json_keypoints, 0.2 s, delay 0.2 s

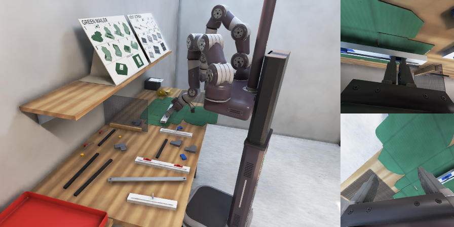R 295 -200 148, 0 0 -100, 19 98 0, 94. L 391 80 55, 64 19 -74, -28 96 1, 11. Base. Camera -257 1183 681, 45 -78 -44, -86 -51 4
{"right": {"points": [294.9, -200.4, 268.3, 284.0, -256.3, 148.3, 305.8, -144.4, 148.3]}, "left": {"points": [313.8, 56.9, 144.4, 386.7, 94.8, 55.5, 395.3, 65.2, 55.4]}, "base": [0.0, 0.0, 0.000]}

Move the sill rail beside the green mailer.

{"right": {"points": [294.6, -200.3, 268.3, 283.7, -256.2, 148.3, 305.5, -144.3, 148.3]}, "left": {"points": [313.5, 56.5, 139.4, 387.8, 89.2, 50.5, 393.5, 69.9, 50.4]}}
